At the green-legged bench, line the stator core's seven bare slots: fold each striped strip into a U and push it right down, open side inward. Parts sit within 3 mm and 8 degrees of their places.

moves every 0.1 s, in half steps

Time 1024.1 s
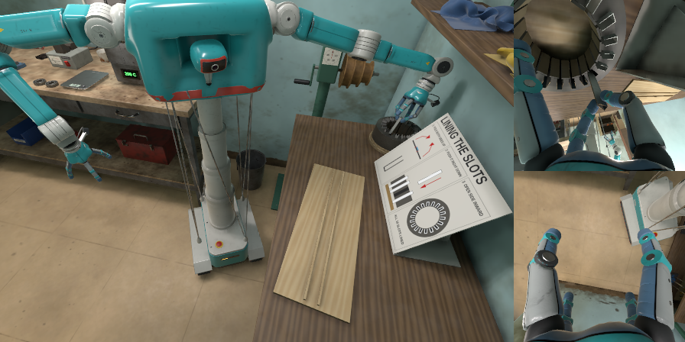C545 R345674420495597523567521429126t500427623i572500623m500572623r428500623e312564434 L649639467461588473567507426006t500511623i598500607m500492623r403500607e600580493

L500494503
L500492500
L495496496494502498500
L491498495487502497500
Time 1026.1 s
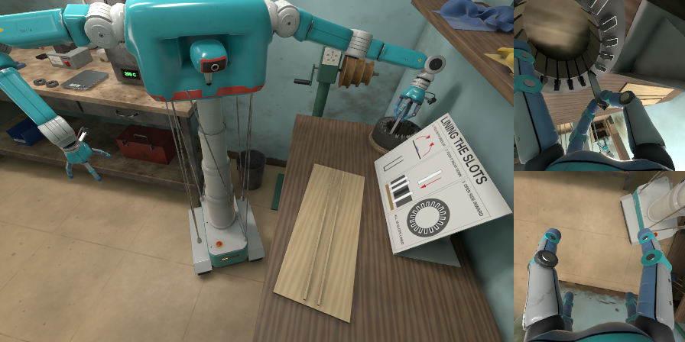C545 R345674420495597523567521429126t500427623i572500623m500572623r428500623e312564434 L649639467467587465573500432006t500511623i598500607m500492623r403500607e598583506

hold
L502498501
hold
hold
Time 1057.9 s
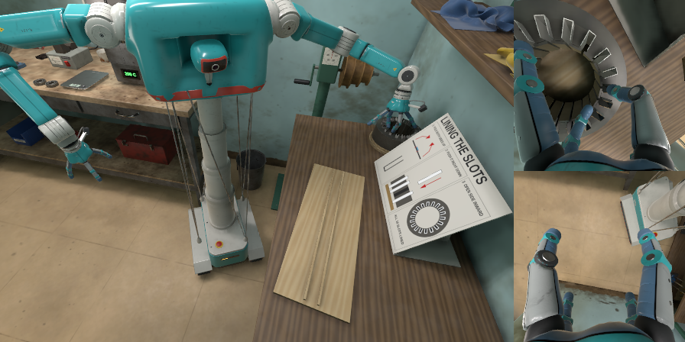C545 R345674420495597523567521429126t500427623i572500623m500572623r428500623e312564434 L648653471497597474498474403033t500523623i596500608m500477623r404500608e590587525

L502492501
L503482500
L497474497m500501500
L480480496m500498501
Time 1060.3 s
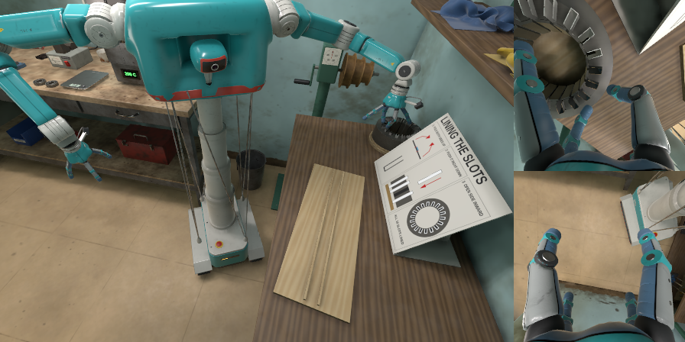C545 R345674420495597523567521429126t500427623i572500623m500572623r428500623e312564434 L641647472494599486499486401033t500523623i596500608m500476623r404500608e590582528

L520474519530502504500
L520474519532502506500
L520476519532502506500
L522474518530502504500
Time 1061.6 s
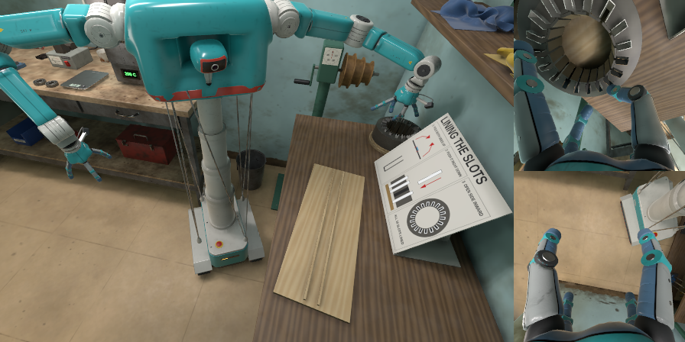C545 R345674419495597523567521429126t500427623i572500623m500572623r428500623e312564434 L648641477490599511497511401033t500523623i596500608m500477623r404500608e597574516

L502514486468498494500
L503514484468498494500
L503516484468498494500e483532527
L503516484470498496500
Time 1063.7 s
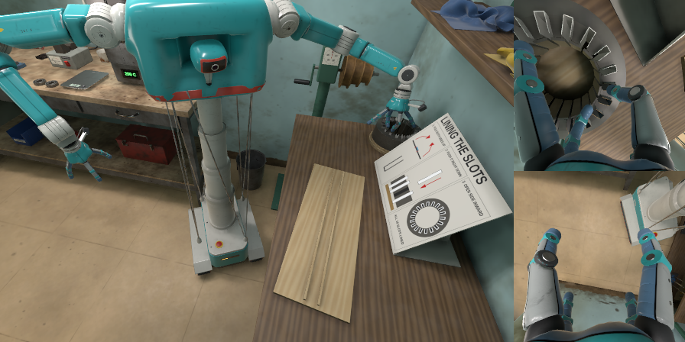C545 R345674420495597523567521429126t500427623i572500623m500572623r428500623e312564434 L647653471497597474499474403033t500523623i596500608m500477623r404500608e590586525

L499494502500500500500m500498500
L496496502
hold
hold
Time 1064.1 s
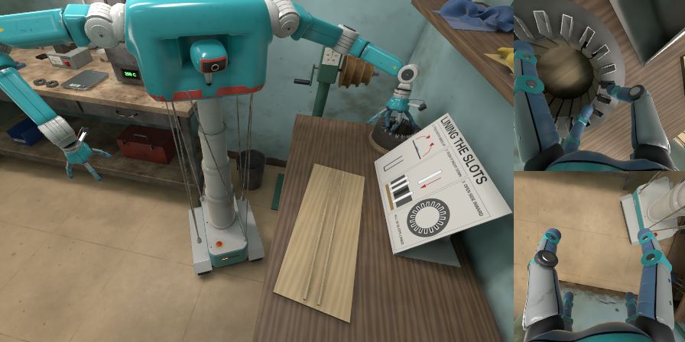C545 R345674420495597523567521429126t500427623i572500623m500572623r428500623e312564434 L647652472497597474498474403033t500523623i596500608m500477623r404500608e590585526

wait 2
L497498500
hold
L496498499
L495500496
L495500496
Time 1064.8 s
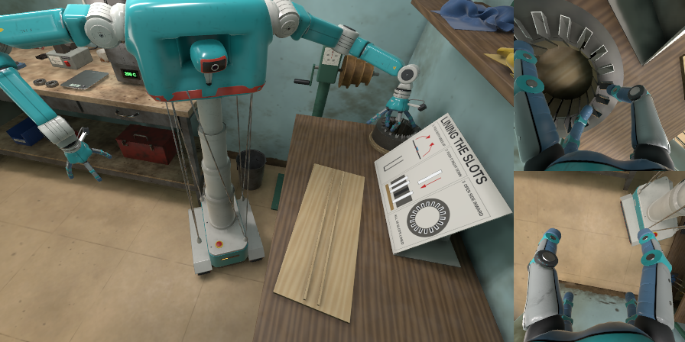C545 R345674420495597523567521429126t500427623i572500623m500572623r428500623e312564434 L647652471497597475498474403034t500523623i596500608m500476623r404500608e590585526

L495500496
L495500496
hold
L497498497
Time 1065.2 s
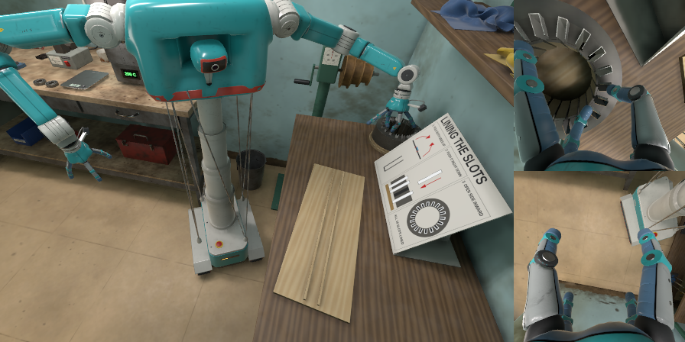C545 R345674420495597523567521429126t500427623i572500623m500572623r428500623e312564434 L647652470497597475498475403034t500523623i596500608m500476623r404500608e590585525

Lm500500501
hold
Lm500501500
hold
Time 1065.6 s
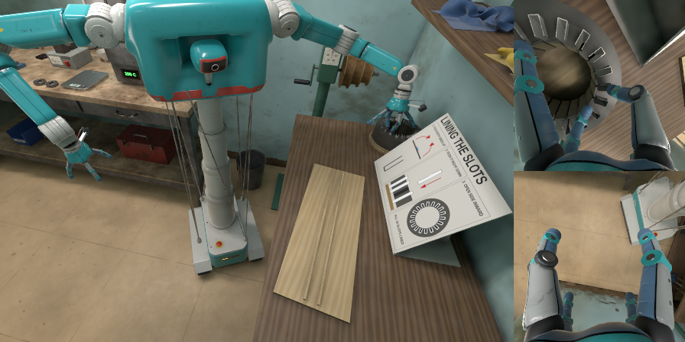C545 R345674420495597523567521429126t500427623i572500623m500572623r428500623e312564434 L647652470497597475498474403034t500523623i596500608m500476624r404500608e591585525

hold
Lm500501500
hold
L497498503
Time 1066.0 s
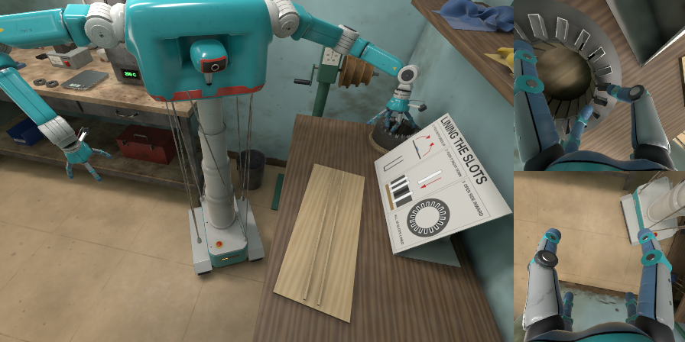C545 R345674420495597523567521429126t500427623i572500623m500572623r428500623e312564434 L647652470497597475498474403033t500523623i596500608m500477624r404500608e591585525

L499498504
L501498506
Lm500500499
L502498504
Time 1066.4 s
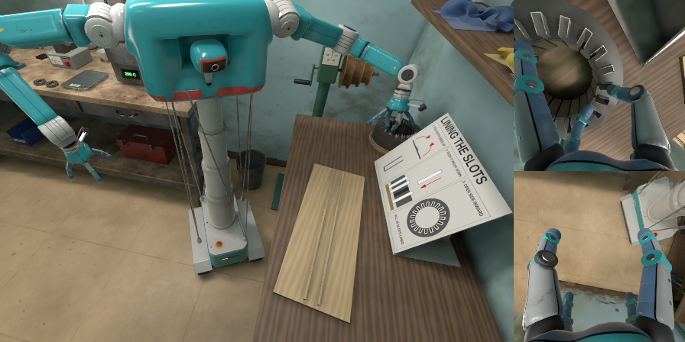C545 R345674420495597523567521429126t500427623i572500623m500572623r428500623e312564434 L647652471497597474498474403032t500523623i596500608m500478623r404500608e590585525

L506498502
L510496500
L508488499
L504478498m500499501
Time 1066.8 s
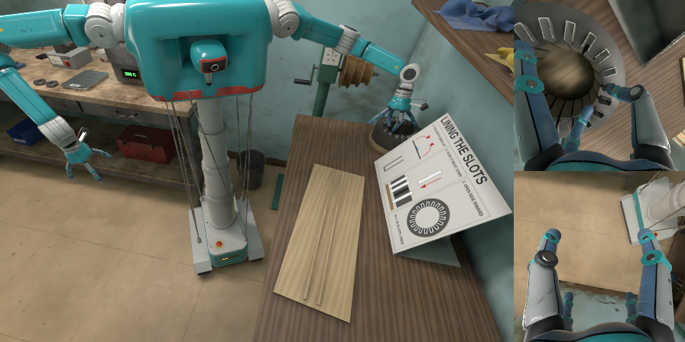C545 R345674420495597523567521429126t500427623i572500623m500572623r428500623e312564434 L648651471497597474499474403033t500523623i596500608m500477623r404500608e591585524

L490478497
L470486496
L456494497
L453498497e482504532
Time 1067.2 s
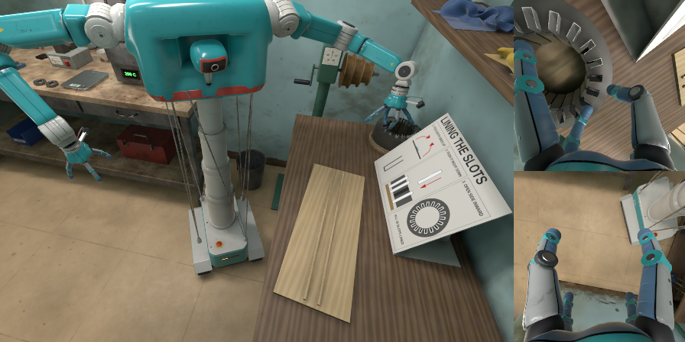C545 R345674420495597523567521429126t500427623i572500623m500572623r428500623e312564434 L642649470497597475499475403034t500523623i596500608m500476623r404500608e590583529

L464504496
L481516497
L497518500
L506512499
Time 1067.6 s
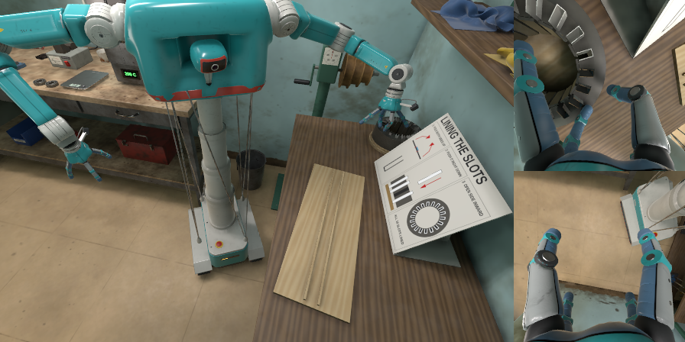C545 R345674420495597523567521429126t500427623i572500623m500572623r428500623e312564434 L638651470497597475499475403034t500523623i596500608m500476623r404500608e588585531

L507504501
L507500501
L506498499
L506496499
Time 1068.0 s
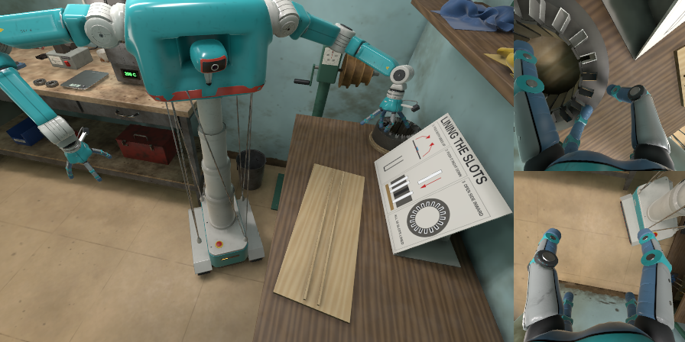C545 R345674420495597523567521429126t500427623i572500623m500572623r428500623e312564434 L640652470497597475499474403034t500523623i596500608m500476623r404500608e588585530

hold
hold
L497498500
L492496501
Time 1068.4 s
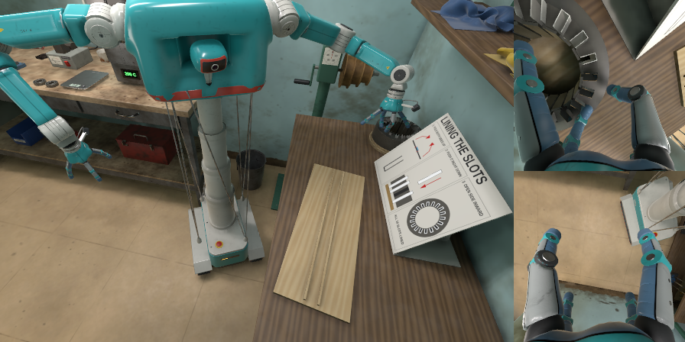C545 R345674420495597523567521429126t500427623i572500623m500572623r428500623e312564434 L640652470497597475499475403034t500523623i596500608m500476623r404500608e588585530

L493490502
L497480503
L506474505506500502500
L515474513520502504500
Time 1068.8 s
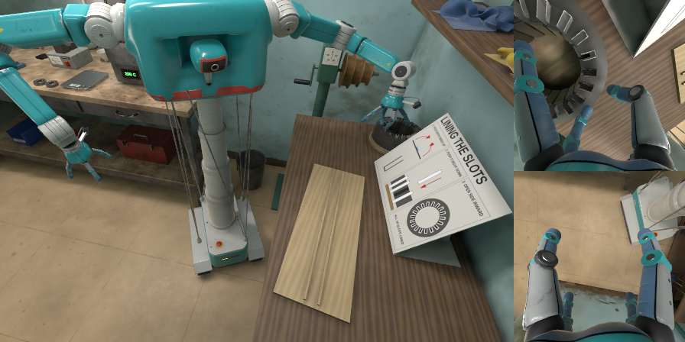C545 R345674420495597523567520429126t500427623i572500623m500572623r428500623e312564434 L640648471496597478499478402034t500523623i596500608m500476623r404500608e589583531

L520476517527502505500
L522476518530502504500
L520476519532502506500
L520474519532502506500
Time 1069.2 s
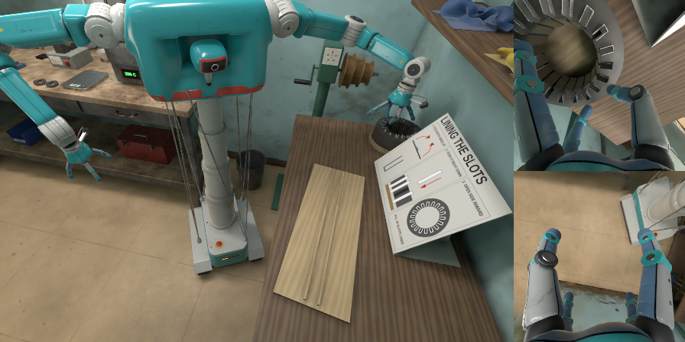C545 R345674420495597523567520429126t500427623i572500623m500572623r428500623e312564434 L644644475492600501497500400034t500523623i596500608m500476623r404500608e594576523

L520474519530502504500
L520474519530504504500
L516480516525502505500
hold
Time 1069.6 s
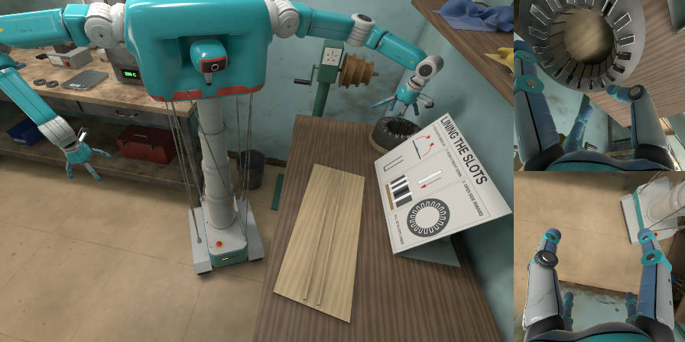C545 R345674420495597523567521429126t500427623i572500623m500572623r428500623e312564434 L648639479488597519496519402034t500523623i596500608m500476623r404500608e598573513

L500496503503500500500
hold
L500498500
hold
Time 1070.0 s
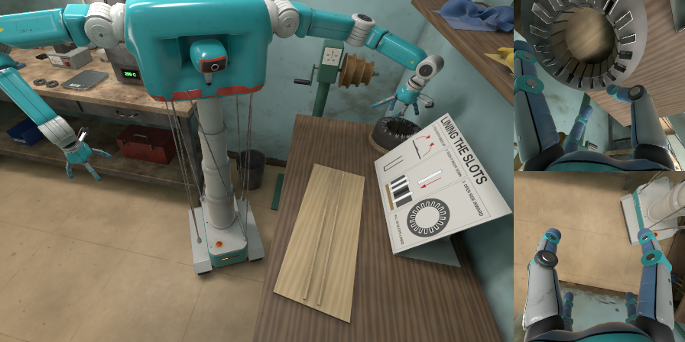C545 R345674420495597523567521429126t500427623i572500623m500572623r428500623e312564434 L648639479489597520496520402034t500523623i596500608m500476623r404500608e598573513

hold
hold
L502500504501512498500
L505500507501524496500
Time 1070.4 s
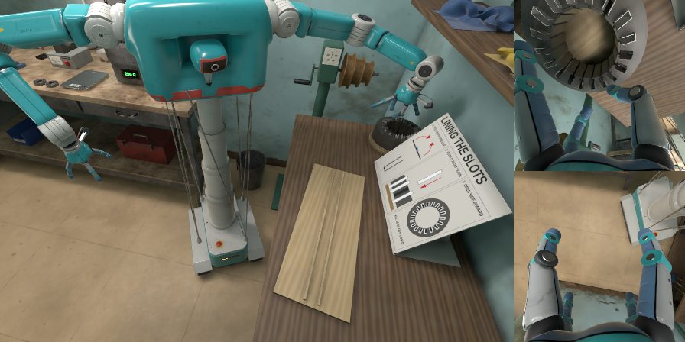C545 R345674420495597523567521429126t500427623i572500623m500572623r428500623e312564434 L648640479491597521490520403034t500523623i596500608m500476623r404500608e598573513

L508502509501528496500
L508502509501528496500
L508502509501528496500
L506502508501528496500
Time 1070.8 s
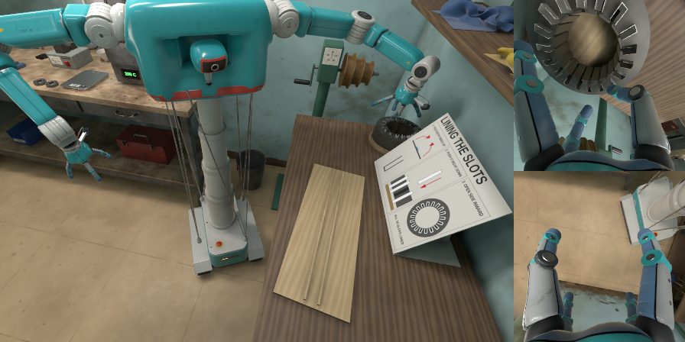C545 R345674420495597523567521429126t500427623i572500623m500572623r428500623e312564434 L650640481499597523470522407034t500523623i596500608m500476623r404500608e598571515

L506502508500528497500
L506502508500528497500
L508508509501526496500
L511514509501526496500e495508509
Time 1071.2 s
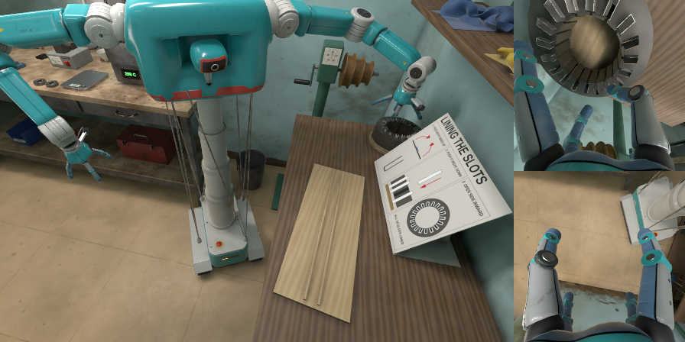C545 R345674420495597523567521429126t500427623i572500623m500572623r428500623e312564434 L652642483505597523455523414034t500523623i596500608m500476623r404500608e597569518

L511516512501526496500e494512511
L511516512500524497500
L509516510500524497500
L508518512501522496500
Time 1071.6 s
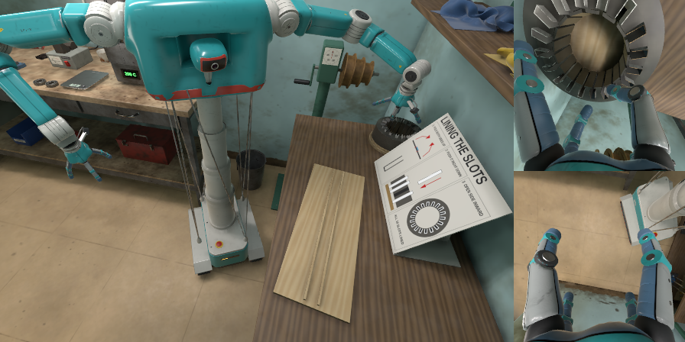C545 R345674420495597523567521429126t500427623i572500623m500572623r428500623e312565435 L654645485512597522440525424034t500523623i596500608m500476623r404500608e596571519

L505522507500514497500
L500528503
L499526502
L499516502
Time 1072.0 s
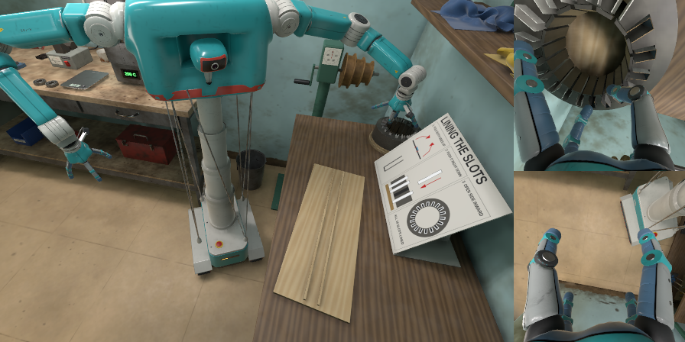C545 R345674420495597523567521429126t500427623i572500623m500572623r428500623e312564434 L655652486515597521436525428034t500523623i596500608m500476623r404500608e596574520

L499508502
hold
hold
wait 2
L497496503
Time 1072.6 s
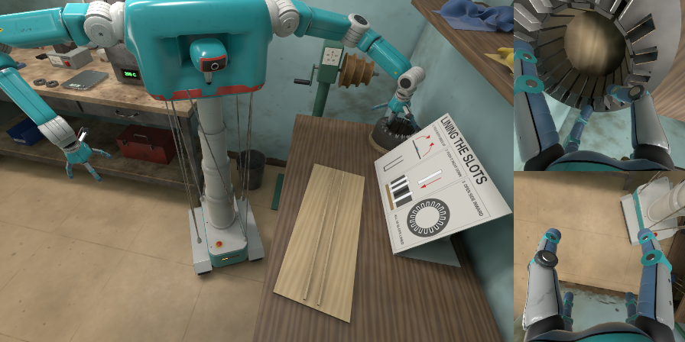C545 R345674420495597523567521429126t500427623i572500623m500572623r428500623e312564435 L655652486515597521436525427034t500523623i596500608m500476623r404500608e596575519

L495494506
L494496508
L494498508
L496498505
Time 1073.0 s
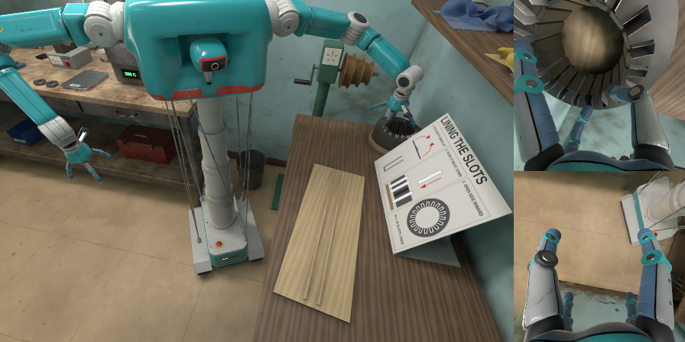C545 R345674420495597523567521429126t500427623i572500623m500572623r428500623e312564434 L654652488515597521436525427034t500523623i596500608m500476623r404500608e595574521

L496498505
hold
L499498504
L501498506
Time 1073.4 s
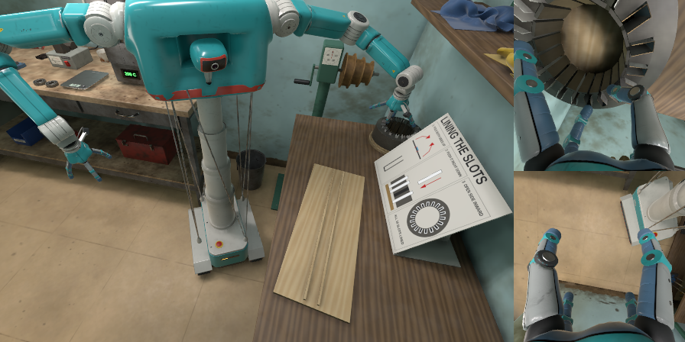C545 R345674420495597523567521429126t500427623i572500623m500572623r428500623e312564434 L653652488515597521436525427034t500523623i596500608m500476623r404500608e595574522

L502498507
L502498507
L499498507
hold
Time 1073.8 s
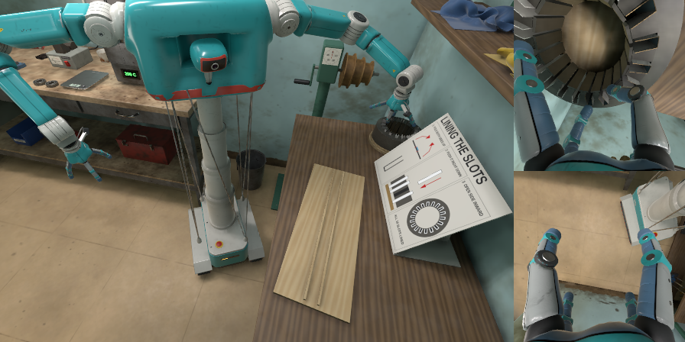C545 R345674420495597523567521429126t500427623i572500623m500572623r428500623e312564434 L654652489515597521436525427034t500523623i596500608m500476623r404500608e595573522

Lt500500499
L497500503
L497500500
hold
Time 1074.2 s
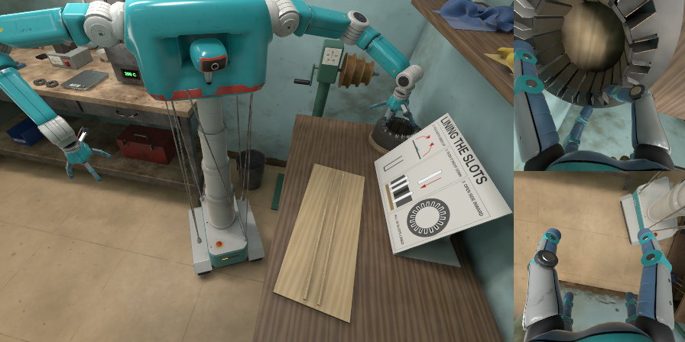C545 R345674420495597523567521429126t500427623i572500623m500572623r428500623e312564434 L654652489515597521436525427033t500523622i596500608m500476623r404500608e595573522

L498498499
L500498497
L501498496t500501501
L505496494
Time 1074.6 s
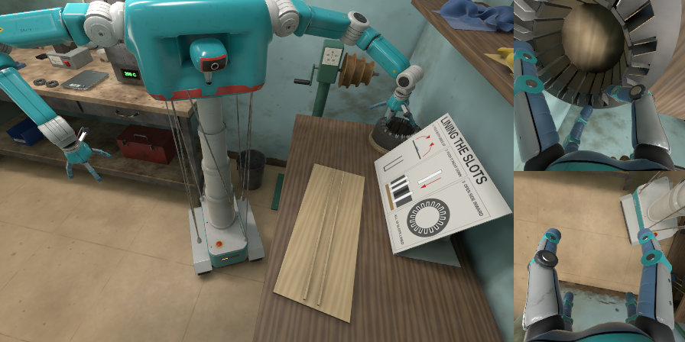C545 R345674420495597523567521429126t500427623i572500623m500572623r428500623e312564435 L654652488515597521436525427034t500523623i596500608m500476623r404500608e595574521

L506494492
L505484497
L500476503
L486480517
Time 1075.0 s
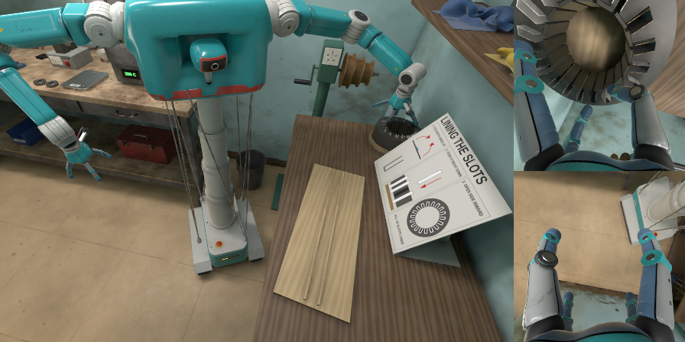C545 R345674420495597523567521429126t500427623i572500623m500572623r428500623e312564434 L654649488515597521436525427034t500524623i596500608m500476623r404500608e596572521

L474492531
L469498537
L472500534e486486535
L482508519
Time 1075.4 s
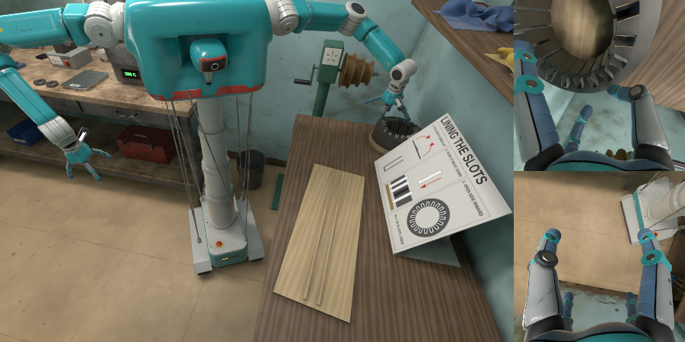C545 R345674420495597523567521429126t500427623i572500623m500572623r428500623e312565434 L648649495515597521436526428034t500524623i596500608m500476623r404500608e593567529

L493518505
L503516497
L505508497
L505500497
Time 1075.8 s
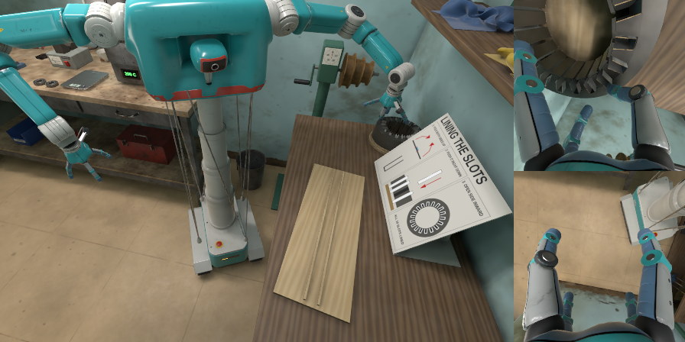C545 R345674420495597523567521429126t500427623i572500623m500572623r428500623e312564434 L649652494515597521436526428034t500524623i596500608m500476623r404500608e593570528

L504498498
L503498497
L503498497
hold
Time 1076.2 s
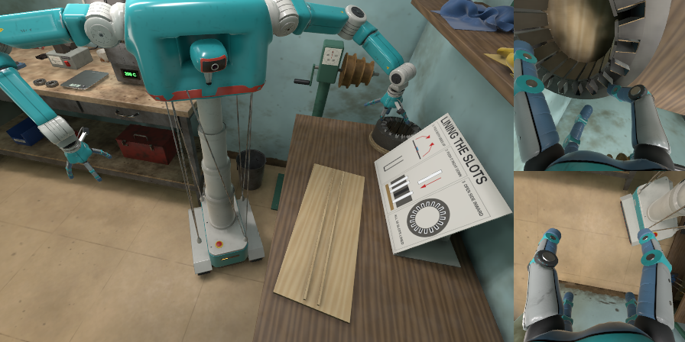C545 R345674420495597523567521429126t500427623i572500623m500572623r428500623e312564434 L650652494515597521436526428034t500524623i596500608m500476623r404500608e593570527

hold
L496496505
L492494506
L495486503
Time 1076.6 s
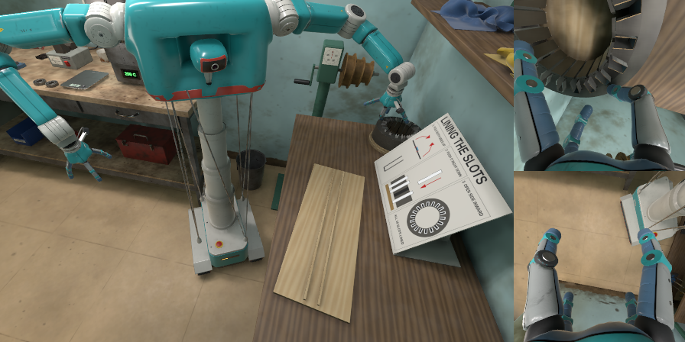C545 R345674420495597523567521429126t500427623i572500623m500572623r428500623e312564434 L649651495515597521436526428034t500524623i596500608m500476623r404500608e593569528

L500476497502500501500
L507470488502500504500
L514468480501500508500
L515468476501500508500
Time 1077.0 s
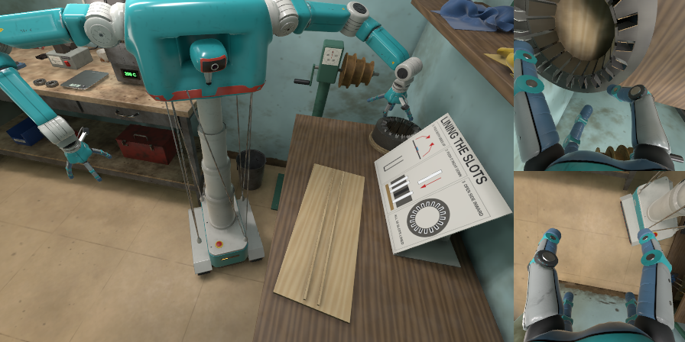C545 R345674420495597523567520429126t500427623i572500623m500572623r428500623e312564434 L650646492512597522435524428034t500524623i596500608m500476623r404500608e594567526

L515468476502500510500
L514468477502500510500
L514470477501500508500
L509482486501500506500
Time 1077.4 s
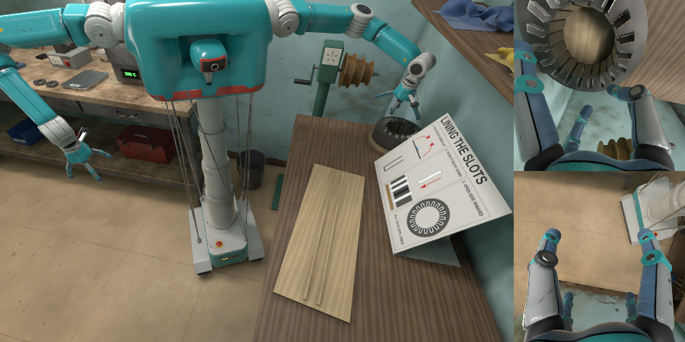C545 R345674420495597523567520429126t500427623i572500623m500572623r428500623e312564434 L653640487505597522434520428034t500524623i596500608m500476623r404500608e597567520

L503492497
hold
hold
L500498500
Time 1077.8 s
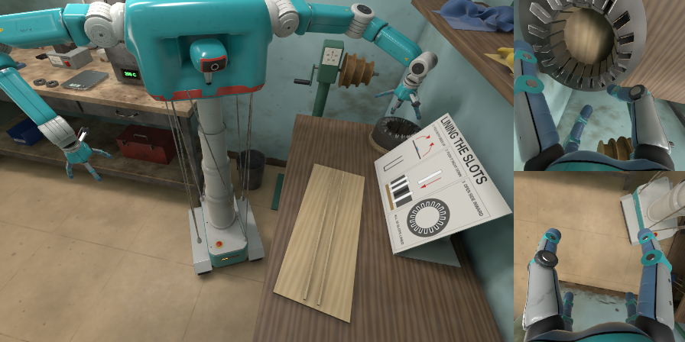C545 R345674420495597523567521429126t500427623i572500623m500572623r428500623e312564434 L653639487504597523433519428034t500524623i596500608m500476623r404500608e597567519

hold
L500498500500502500500
L506500502498512496500
L510504503498522493500
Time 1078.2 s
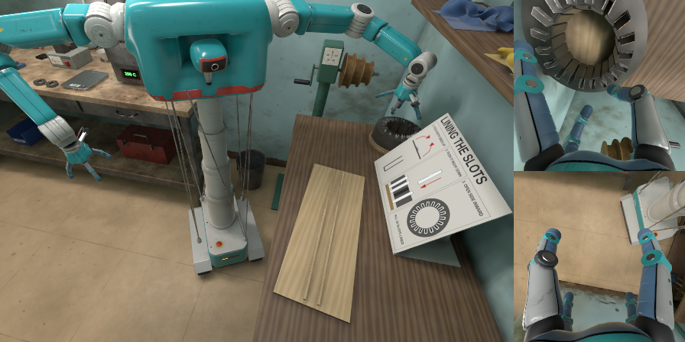C545 R345674420495597523567521429126t500427623i572500623m500572623r428500623e312564434 L654639487506597522431520430034t500524623i596500608m500476623r404500608e597566519

L513506503498526493500
L512506502496528492500
L512514502496526492500
L513520503498522493500
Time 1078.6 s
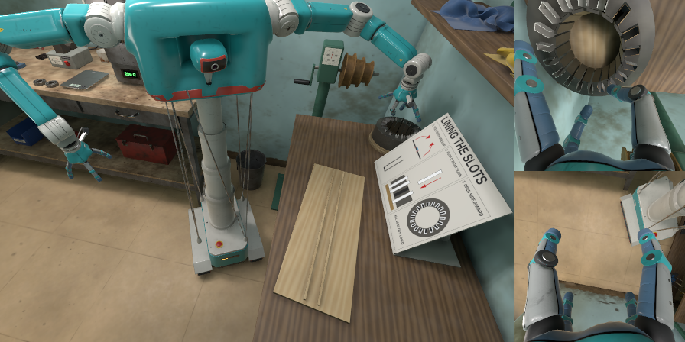C545 R345674420495597523567521429126t500427623i572500623m500572623r428500623e312564434 L657642487517597518419524446034t500524623i596500608m500476623r404500608e596566522

L513524503499518494500
L513526503498516496500
L507528501498510496500
L502528501498504499500
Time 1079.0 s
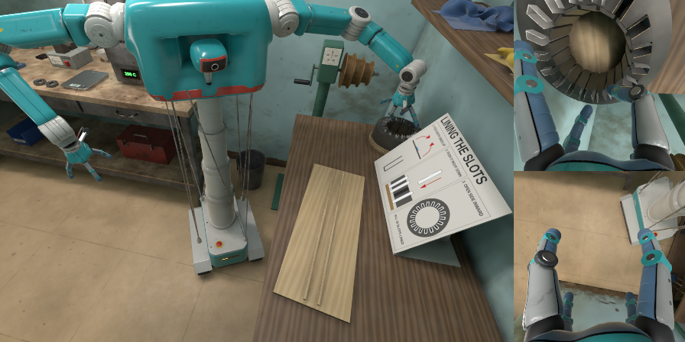C545 R345674420495597523567521429126t500427623i572500623m500572623r428500623e312564434 L659649487521597515415526454034t500524623i596500608m500476623r404500608e596570522

L497524503
L497518503
L499508502
hold
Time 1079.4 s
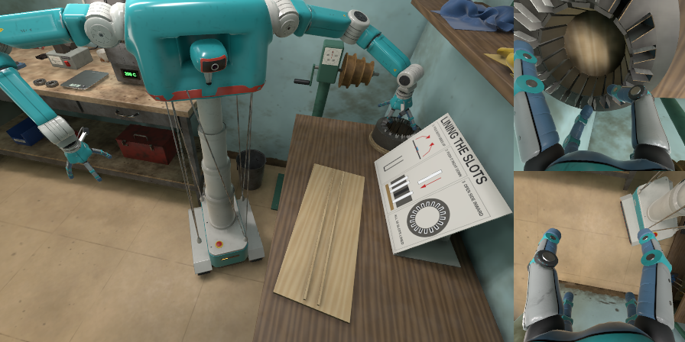C545 R345674420495597523567521429126t500427623i572500623m500572623r428500623e312564434 L659652488521597515415525454034t500524623i596500608m500476623r404500608e595573522

hold
L500502503
L502504504
L503504503
L502504501
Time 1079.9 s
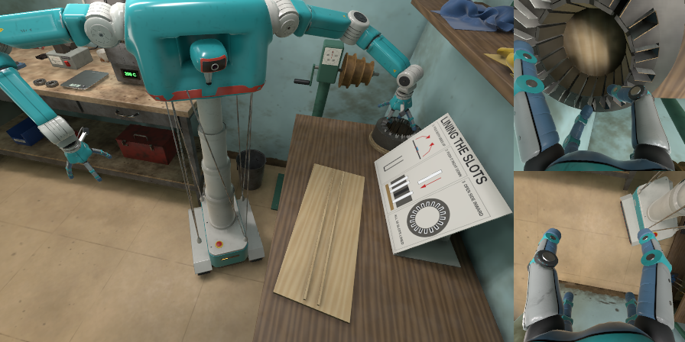C545 R345674420495597523567521429126t500427623i572500623m500572623r428500623e312564434 L659653488521597515415525454034t500524623i596500608m500476623r404500608e595573522

hold
L500502500
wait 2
L500496500
L500492500e496504505
